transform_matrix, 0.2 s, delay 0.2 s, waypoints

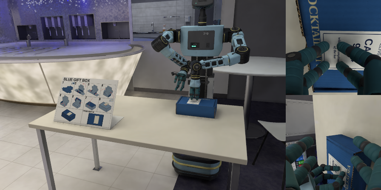R 359 -124 148, 86 -13 -50, -50 0 -87, 60, tips 19 -38 131, 19 38 131, -19 38 131, -19 -37 131. L 430 4 89, 0 0 -100, 100 -5 0, 10, tips 18 13 130, 19 -14 131, -19 -14 131, -19 12 130. Base. Camera 1924 168 612, -89 -32 -32, -33 94 -4
right matrix: -0.116 -0.502 0.857 0.359 -0.991 0.000 -0.134 -0.124 0.067 -0.865 -0.497 0.148; gripper: 0.060; thumb: 0.019 -0.038 0.131; index: 0.019 0.038 0.131; middle: -0.019 0.038 0.131; ring: -0.019 -0.037 0.131
left matrix: 0.050 0.999 0.001 0.430 0.999 -0.050 -0.001 0.004 -0.001 0.001 -1.000 0.089; gripper: 0.010; thumb: 0.018 0.013 0.130; index: 0.019 -0.014 0.131; middle: -0.019 -0.014 0.131; ring: -0.019 0.012 0.130
base: 0.000 0.000 0.000

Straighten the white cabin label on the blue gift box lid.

right matrix: -0.116 -0.502 0.857 0.359 -0.991 -0.001 -0.134 -0.124 0.068 -0.865 -0.498 0.148; ring: -0.019 -0.038 0.131
left matrix: 0.050 0.999 -0.002 0.431 0.999 -0.050 -0.003 0.004 -0.003 -0.002 -1.000 0.086; gripper: 0.017; thumb: 0.019 0.018 0.132; index: 0.019 -0.015 0.131; middle: -0.019 -0.015 0.131; ring: -0.019 0.017 0.132
